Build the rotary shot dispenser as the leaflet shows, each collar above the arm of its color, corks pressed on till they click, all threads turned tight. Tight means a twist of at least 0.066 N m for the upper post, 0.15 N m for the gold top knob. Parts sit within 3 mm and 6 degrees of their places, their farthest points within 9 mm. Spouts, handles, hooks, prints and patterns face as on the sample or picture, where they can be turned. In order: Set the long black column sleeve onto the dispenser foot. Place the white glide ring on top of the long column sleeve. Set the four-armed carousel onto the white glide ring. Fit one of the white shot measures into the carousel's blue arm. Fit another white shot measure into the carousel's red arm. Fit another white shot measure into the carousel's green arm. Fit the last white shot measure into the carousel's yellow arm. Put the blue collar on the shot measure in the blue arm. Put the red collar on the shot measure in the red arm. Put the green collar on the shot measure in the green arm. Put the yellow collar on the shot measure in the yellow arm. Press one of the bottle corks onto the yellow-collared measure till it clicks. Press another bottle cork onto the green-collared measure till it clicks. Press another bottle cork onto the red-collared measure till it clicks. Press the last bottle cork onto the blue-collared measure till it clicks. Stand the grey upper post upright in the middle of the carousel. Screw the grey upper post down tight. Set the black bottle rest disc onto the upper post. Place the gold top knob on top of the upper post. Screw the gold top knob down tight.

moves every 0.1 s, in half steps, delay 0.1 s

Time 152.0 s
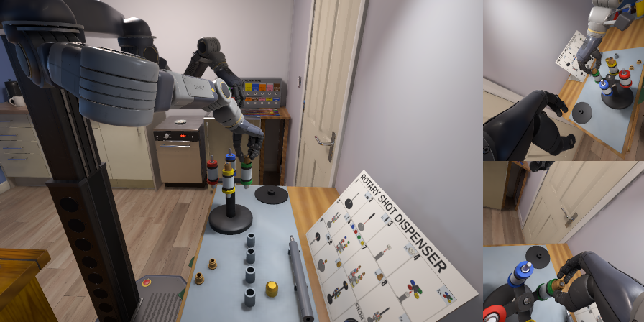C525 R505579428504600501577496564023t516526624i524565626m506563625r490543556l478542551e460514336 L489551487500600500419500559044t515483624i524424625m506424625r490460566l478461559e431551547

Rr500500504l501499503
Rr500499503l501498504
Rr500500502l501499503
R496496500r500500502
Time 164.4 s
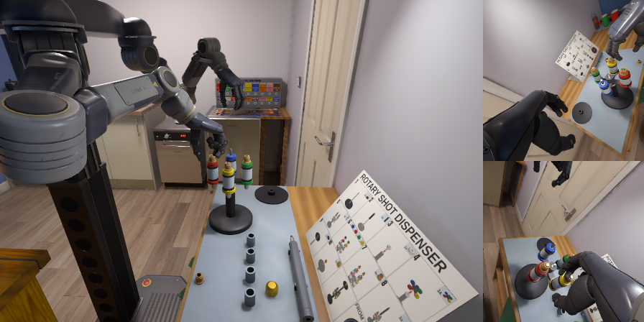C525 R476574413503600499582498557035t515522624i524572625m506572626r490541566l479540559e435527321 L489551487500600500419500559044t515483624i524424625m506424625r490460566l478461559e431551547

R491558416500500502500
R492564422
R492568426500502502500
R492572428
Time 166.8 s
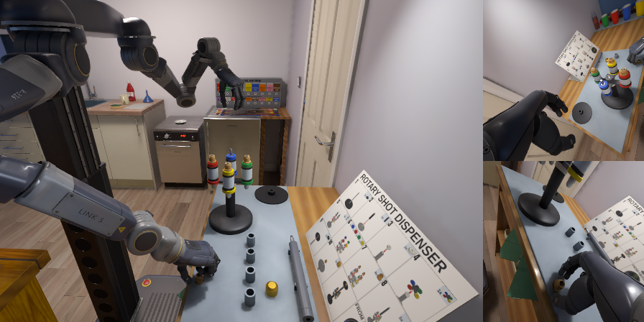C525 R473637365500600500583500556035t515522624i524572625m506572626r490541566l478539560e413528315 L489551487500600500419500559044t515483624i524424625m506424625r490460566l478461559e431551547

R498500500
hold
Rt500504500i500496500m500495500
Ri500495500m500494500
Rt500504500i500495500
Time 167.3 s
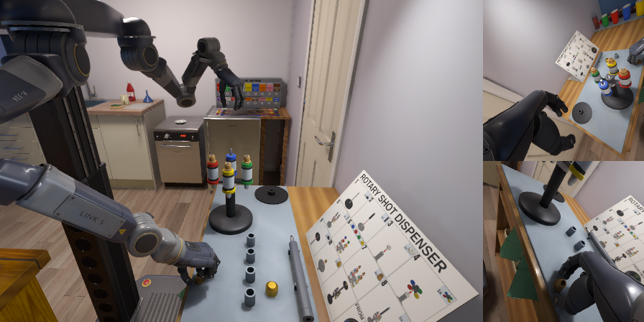C525 R473637365500600500583500556034t515522624i524571625m506571626r490541566l478539560e413529315 L489551487500600500419500559044t515483624i524424625m506424625r490460566l478461559e431551547

Rt500504500i500495500m500494499
Ri500495500m500494500
Rt500503500i500495500
Rt500504500i500495500m500495500
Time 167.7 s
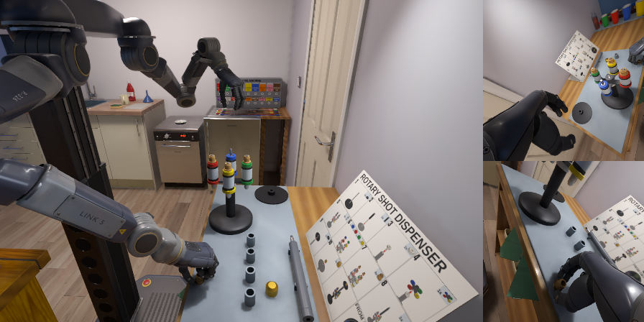C525 R473637365500600500583500556022t515527624i524564625m506563625r490541566l478539560e413529315 L489551487500600500419500559044t515483624i524424625m506424625r490460566l478461559e431551547

Ri500495500m500495500
Rt499504500i500495500m500494500
Rt499499500i500494500m500499500
Ri500494500m500500499
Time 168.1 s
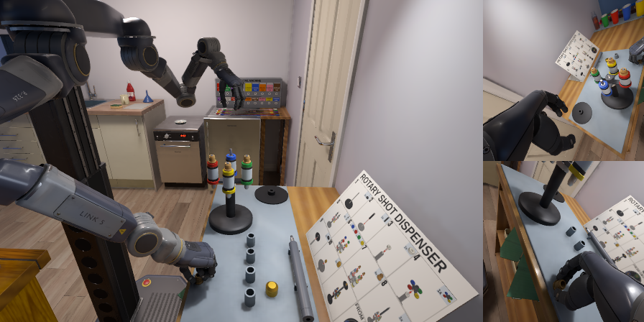C525 R473637365500600500583500556014t515530624i524559626m506559626r490541566l478539560e413529315 L489551487500600500419500559044t515483624i524424625m506424625r490460566l478461559e431551547

Rt500502500i500499500m500497499
Rt501511498i499498499m500494498r500500499l500501499
Rt502516496i498496497m500492497r500500497l501500497
R498496500t502513496i499496498m500493497l501501497
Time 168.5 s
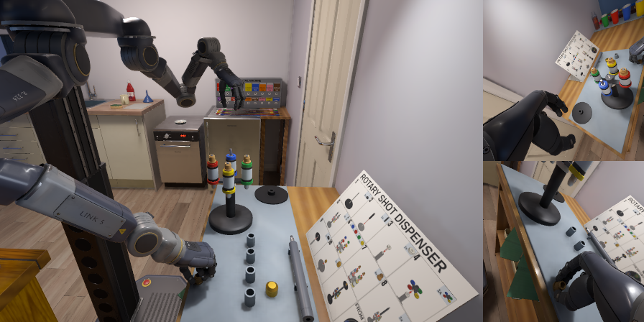C525 R473637365500600500583500556013t515529625i524556626m506558626r490541566l478539560e413529315 L489551487500600500419500559044t515483624i524424625m506424625r490460566l478461559e431551547

R498482500t502513496i499495498m500492496r500500497
R498464504i499494498r500500497l501501497
R497438512
R493416524r500500497
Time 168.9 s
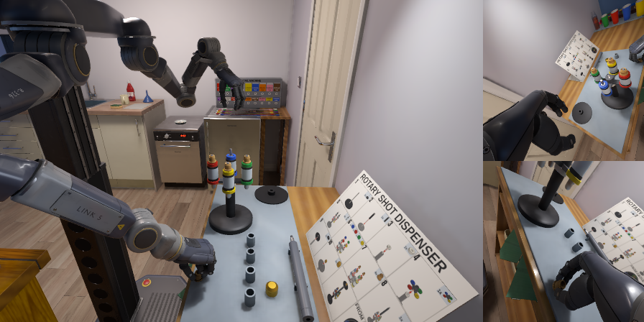C525 R473633365500600500583500556011t516531624i524556625m507557626r490541563l479540556e411526314 L489551487500600500419500559044t515483624i524424625m506424625r490460566l478461559e431551547

R494404536t501512497r500500497l500500498
R493404546
R495408556t501514496i498493497m499492496r500501497l500500498e480488497
R497412560t501516495m499491496l500501498e496496500
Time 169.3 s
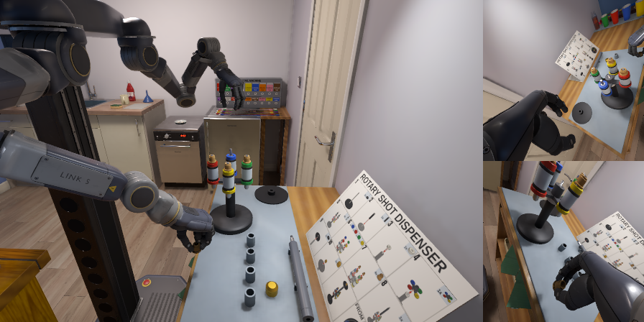C525 R472614372500600500583500556011t515531624i524556625m507557625r490540559l479540553e402521313 L489551487500600500419500559044t515483624i524424625m506424625r490460566l478461559e431551547

R500416566t501517495i498493497r500501498e508508502
R502418570r500501498e524516503
R504422576l500501499
R507428580r499501499
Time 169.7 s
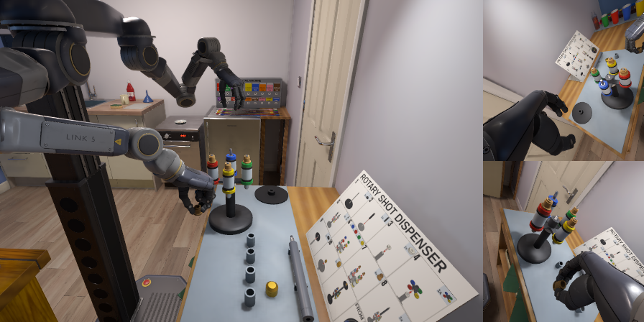C525 R472595386500600500583500556010t515531624i523556625m506557625r490542557l479541552e403522313 L489551487500600500419500558044t515483624i524424625m506424625r490460566l478461559e431551547

R511432582t501512497i499495499m499493497r499501499
R515436583e614518526
R521444587500498500500e630510539
R525450591i499494498e635506554
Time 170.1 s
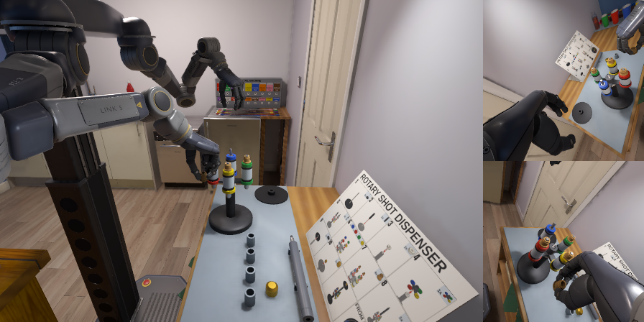C525 R475580404500600500583500556011t515531624i523557626m506557625r490543556l478542551e422528317 L489551487500600500419500558044t515483624i524424625m506424625r490460566l478461559e431551547

R531456592e630502569
R535464594e619496579
R537476596e605494586
R539486592e587492585
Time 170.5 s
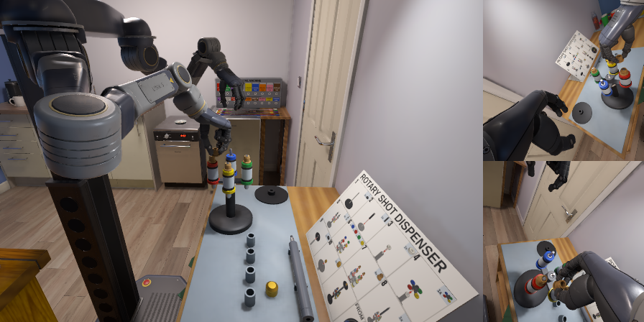C525 R482570424500600500582500557010t515531624i524556626m505557625r490543556l478542551e451528331 L489551487500600500419500559044t515483624i524424625m506424625r490460566l478461559e431551547

R536498574502498500500
R527508553t501514496i499493498m500492497
R513516525t501516495i499492497m500492496
R502518506m500491496
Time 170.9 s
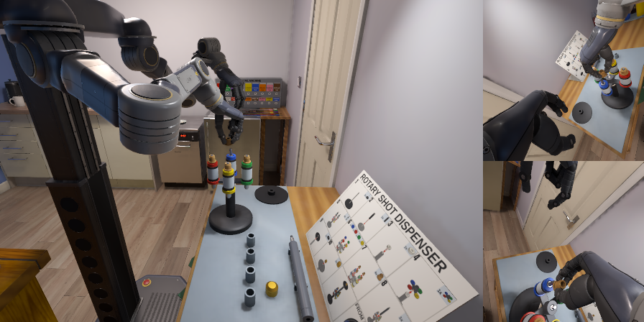C525 R490569441499600500582501557010t515531624i524556626m505556625r490543556l478542551e465528347 L489551488500600500419500559044t515483624i524424625m506424625r490460566l478461559e431551547

R498512498
hold
Rt502516495
hold
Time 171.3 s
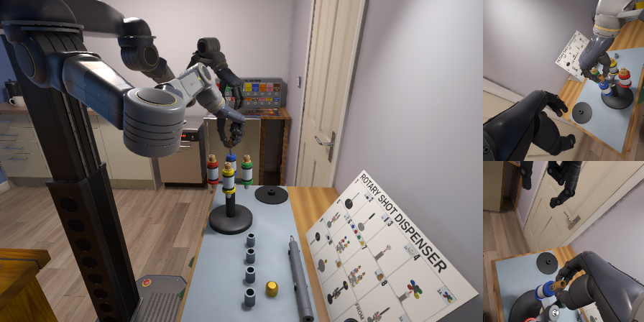C525 R491572442500600500582500557010t514531624i525555625m506556625r490543556l478542551e465529348 L489551487500600500419500559044t515483624i524424625m506424625r490460566l478461559e431551547

hold
R498504498500500496500
R498508498502500492500
R498510500
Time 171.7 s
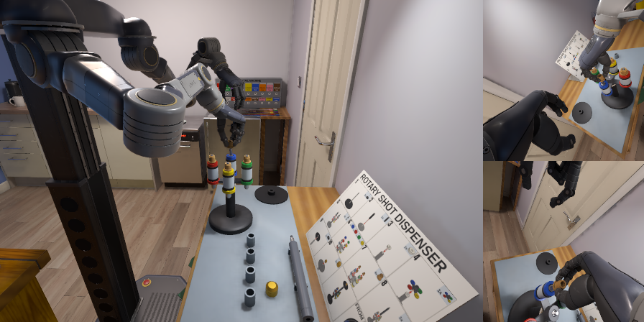C525 R491573442501600500582499557009t514531624i525555625m506556625r490543556l478542551e465530348 L489551488500600500419500559044t515483624i524424625m506424625r490460566l478461559e431551547

R498512500502500496500
R498512500
R498512498
R498508498
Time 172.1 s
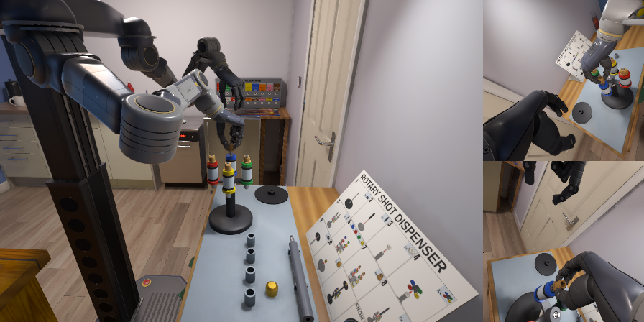C525 R491575443504600502582495557009t514531624i525555625m506556625r490543556l478542551e463532348 L489551487500600500419500559044t515483624i524424625m506424625r490460566l478461559e431551547

hold
Rt503516495
hold
hold
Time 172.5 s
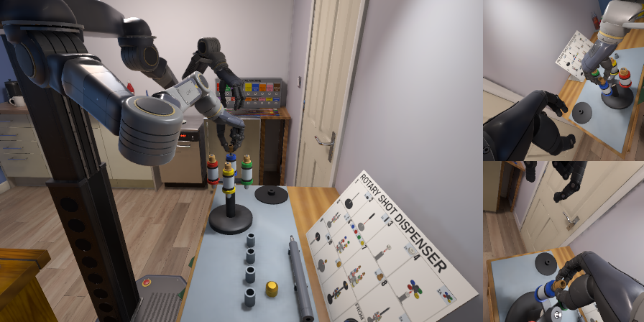C525 R491576442504600501582496557009t515531624i525555625m506556625r490543556l478542551e463533348 L489551487500600500419500559044t515483624i524424625m506424625r490460566l478461559e431551547

R498506498
R498512498
R498516498
R498516500e500502500
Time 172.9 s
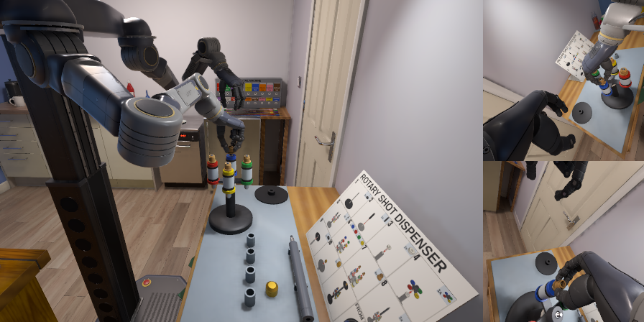C525 R491578442504600501582496557009t515531624i525556625m506556625r490543556l478542551e463534347 L489551487500600500419500559044t515483624i524424625m506424625r490460566l478461559e431551547

R496516500
R496516498
R498520496t502517495i497491497
R498526494
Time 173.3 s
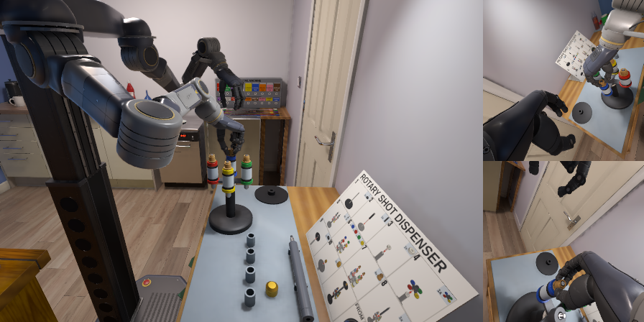C525 R491580443505600502582495557009t516531624i525556625m506556625r490543556l478542551e462534348 L489551488500600500419500559044t515483624i524424625m506424625r490460566l478461559e431551547

R498530494
R498536494
R498536494
R496532494
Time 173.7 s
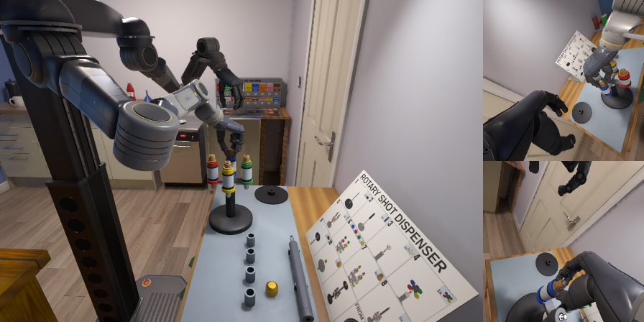C525 R491581443506600503581493558009t516531624i524556626m506555624r490543556l478542551e462535347 L489551487501600500419500558044t515483624i524424625m506424625r490460566l478461559e431551547

R496524494
R496514494
R496502494498498504500
R496494494
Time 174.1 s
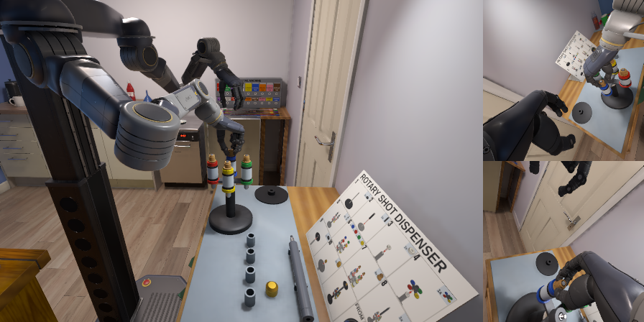C525 R491581443505600502582494558009t516531624i524556626m506555624r490543556l478542551e462535348 L489551487500600500419500559044t515483624i524424625m506424625r490460566l478461559e431552547

R496494494
hold
hold
hold
